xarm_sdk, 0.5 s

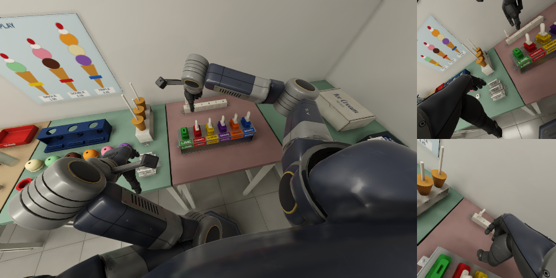R 570 -126 1006, -1 1 -100, 99 -17 -1, 24, tips 15 19 124, 16 74 126, 7 43 74, -10 41 64, -21 39 59. L 327 117 1025, 0 0 -100, -100 0 0, 96, tips 15 12 123, 21 -106 124, 4 -106 125, -13 -107 122, -28 -104 102. Base. Camera 100 -27 1421, 54 -21 -82, -36 -93 0
right.set_servo_cartesian([570.4, -126.1, 1005.8, -179.3, -0.7, 80.3])
right.set_gripper_position(216)
right.move_thumb(15.0, 19.5, 124.2)
right.move_index(15.5, 74.4, 125.6)
right.move_middle(6.7, 43.3, 73.6)
right.move_ring(-10.1, 41.0, 64.4)
right.move_little(-21.3, 38.9, 58.8)
left.set_servo_cartesian([327.4, 117.4, 1024.7, 179.9, 0.1, -90.0])
left.set_gripper_position(850)
left.move_thumb(15.0, 12.0, 123.1)
left.move_index(21.1, -105.7, 124.2)
left.move_middle(4.0, -106.2, 125.3)
left.move_ring(-12.6, -106.9, 121.5)
left.move_little(-28.2, -104.4, 102.2)
base.move(0.0, 0.0, 0.0)

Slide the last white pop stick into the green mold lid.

right.set_servo_cartesian([710.9, -133.0, 982.1, -179.8, 0.1, 81.9])
right.set_gripper_position(219)
right.move_thumb(15.5, 19.5, 124.9)
right.move_index(15.7, 74.2, 125.5)
right.move_middle(6.7, 43.3, 73.8)
right.move_ring(-10.1, 39.9, 65.9)
right.move_little(-21.0, 39.0, 59.2)
left.set_servo_cartesian([327.5, 117.5, 1024.6, 179.8, 0.1, -90.0])
base.move(0.1, 0.0, 0.0)
